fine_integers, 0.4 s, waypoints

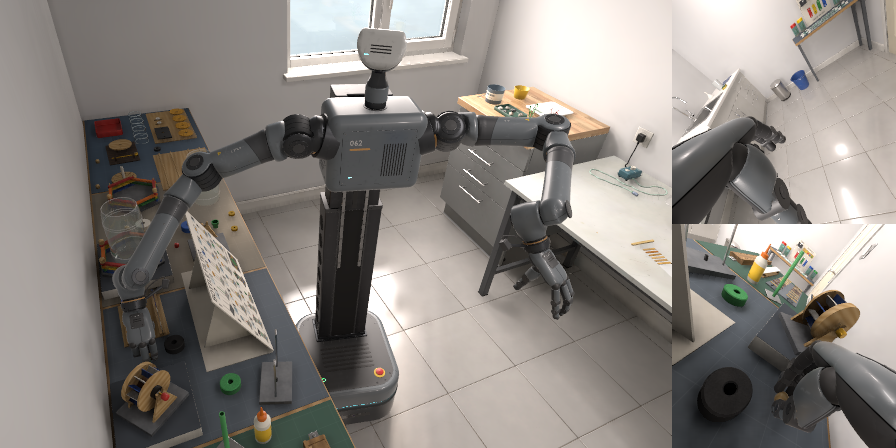R 377 -667 30, 6 0 -100, 98 18 6, 8, tips 17 34 123, 25 58 124, 6 60 124, -13 40 59. L 544 340 271, -1 1 -100, -87 -50 0, 96, tips 17 13 122, 29 -106 123, 6 -107 125, -18 -107 121. Base. Camera 1281 -388 1143, -77 19 -61, 19 98 6
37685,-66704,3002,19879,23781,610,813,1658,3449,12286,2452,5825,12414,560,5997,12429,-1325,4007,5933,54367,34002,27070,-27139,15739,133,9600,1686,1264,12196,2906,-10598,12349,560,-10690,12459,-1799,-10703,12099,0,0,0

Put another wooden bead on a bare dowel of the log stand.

37480,-66622,9925,19881,23786,621,0,1756,3919,12106,2452,5530,12330,560,5696,12224,-1325,4107,5733,54336,34024,27077,-27140,15740,124,9600,1684,1264,12196,2906,-10598,12349,560,-10690,12459,-1799,-10703,12099,-1,0,1
